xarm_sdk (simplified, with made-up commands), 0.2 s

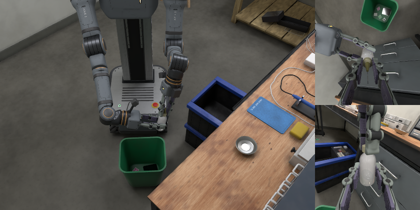R 589 141 688, 0 97 -24, 95 7 29, 33. L 571 158 744, 30 -22 -93, -38 87 -33, 22. Camera 1312 126 1730, -62 0 -79, 1 100 -1
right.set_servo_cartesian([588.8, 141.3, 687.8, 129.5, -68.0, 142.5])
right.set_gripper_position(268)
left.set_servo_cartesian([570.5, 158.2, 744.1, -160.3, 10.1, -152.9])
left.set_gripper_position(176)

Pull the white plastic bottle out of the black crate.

right.set_servo_cartesian([588.7, 141.1, 687.5, 129.5, -67.8, 142.5])
right.set_gripper_position(221)
left.set_servo_cartesian([570.4, 158.6, 744.9, -158.7, -3.5, -117.8])
left.set_gripper_position(0)
